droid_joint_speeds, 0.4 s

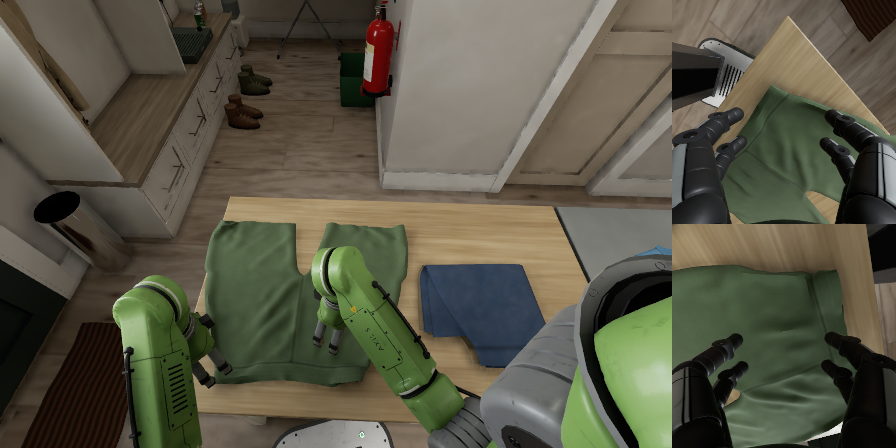R joints -23 -38 56 90 127 139 10, 342 -86 925, 0 0 -100, -77 64 0, 91, tips 19 -53 146, 18 54 146, -18 53 146, -18 -53 146. L joints 0 -36 46 104 116 153 -40, 343 198 945, 0 0 -100, 91 42 0, 90, tips 19 53 147, 18 -53 147, -18 -53 147, -18 53 146. Torso joints 811. Base. Camera 105 -20 1648, 57 -15 -81, -25 -97 0

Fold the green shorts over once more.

[-0.01, -0.02, 0.00, 0.02, 0.00, 0.00, 0.01, 0.28, 0.000, 0.000, 0.000, 0.000, 0.000, 0.000, 0.000, 0.000, 0.000, 0.000, 0.000, 0.000, 0.00, -0.02, 0.00, 0.02, 0.00, 0.00, 0.00, 0.28, 0.000, 0.000, 0.000, 0.000, 0.000, 0.000, 0.000, 0.000, 0.000, 0.000, 0.000, 0.000, 0.000, 0.063, -0.026, 0.267]
